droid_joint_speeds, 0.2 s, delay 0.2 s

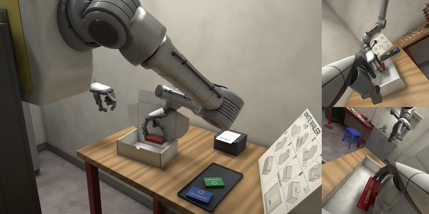R joints 37 36 -60 100 70 -55 -35, 528 -57 92, -1 -1 -100, -1 100 -1, 85, tips 9 -7 133, 26 94 135, 7 95 135, -11 47 60. L joints 48 70 -80 119 114 -16 -58, 487 170 184, 7 -33 -94, -18 92 -34, 12, tips 16 -31 122, 18 -70 124, 7 -47 80, -11 -43 71. Torso joints 915. Base. Camera -362 -635 618, 80 49 -34, 53 -85 1

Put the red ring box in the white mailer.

[-0.05, -0.14, -0.06, -0.33, 0.05, 0.14, -0.25, 0.32, 0.000, 0.000, 0.000, 0.000, 0.000, 0.000, 0.000, 0.000, 0.000, 0.000, 0.000, 0.000, -0.01, 0.00, 0.02, -0.01, 0.01, -0.01, -0.02, 0.89, 0.000, 0.000, 0.000, 0.000, 0.000, 0.000, 0.000, 0.000, 0.000, 0.000, 0.000, 0.000, 0.000, 0.000, 0.000, 0.00]
